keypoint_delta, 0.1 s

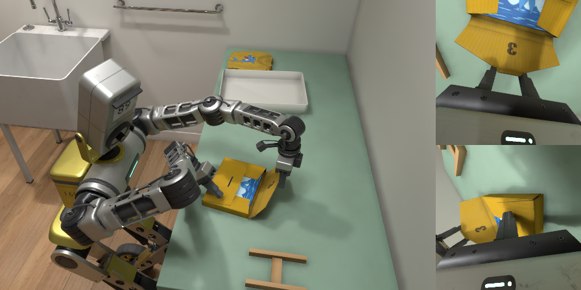R -4 937 809, 67 69 -26, -65 72 25, 0. L 210 865 812, 0 100 0, 36 0 93, 47. Base. Camera 1777, -1 66 75, 100 1 0

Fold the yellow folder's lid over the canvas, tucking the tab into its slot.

R501506499497505501496504502 L500501500497500494502500506 B500500500
